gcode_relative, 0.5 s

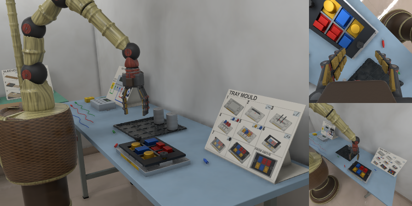R 445 -341 991, -1 -1 -100, -74 68 0, 87. Base. Camera -11 -1777 1376, 35 91 -23, 92 -37 -7

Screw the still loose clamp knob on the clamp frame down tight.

G91 G1 X0.1 Y-0.3 Z5.4 A0.0 B0.0 C0.0 S90.2
